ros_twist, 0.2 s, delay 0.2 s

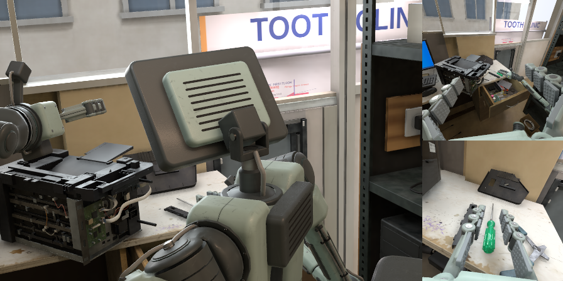R 456 -615 803, 90 -43 -9, -43 -90 0, 31. L 368 68 1216, 28 -95 -13, -92 -30 26, 116. Camera -230 761 1399, 42 -87 -26, -91 -42 -6

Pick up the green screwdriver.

right_twist: {linear: {x: 0.002, y: -0.003, z: -0.006}, angular: {x: 0.00, y: 0.00, z: 0.00}}
right_gripper: {position: 0.031}
left_twist: {linear: {x: 0.000, y: 0.000, z: 0.000}, angular: {x: 0.00, y: 0.00, z: 0.00}}
left_gripper: {position: 0.116}
